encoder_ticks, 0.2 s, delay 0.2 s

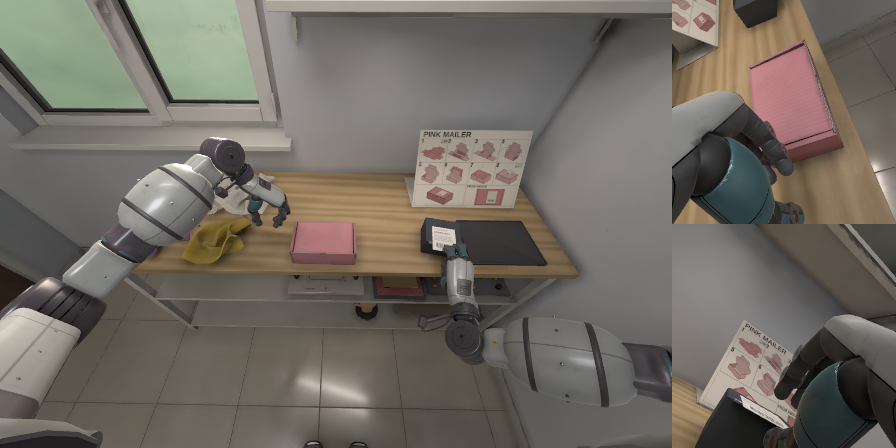R joints 49 64 -96 115 -60 -84 125, 561 -334 855, 82 -16 -55, 54 -11 83, 32, tips 22 32 153, 30 84 155, 6 85 155. L joints 52 40 -38 95 69 -86 -43, 659 230 908, -6 23 -97, -22 95 24, 32, tips 22 -32 154, 30 -84 155, 6 -85 154. Torso joints 540. Base. Head 1 50. Camera 142 1 1513, 64 1 -77, 2 -100 0
2610,2772,957,3352,1365,1089,3470,32,22,32,153,30,84,155,6,85,155,2636,2506,1613,3129,2838,1067,1562,32,22,-32,154,30,-84,155,6,-85,154,540,0,0,2048,2060,2616

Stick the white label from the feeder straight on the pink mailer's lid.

2625,2743,952,3289,1345,1088,3502,33,22,31,153,30,84,154,6,85,154,2636,2506,1613,3129,2838,1067,1562,32,22,-32,154,30,-85,155,5,-85,154,540,0,0,2048,2060,2616
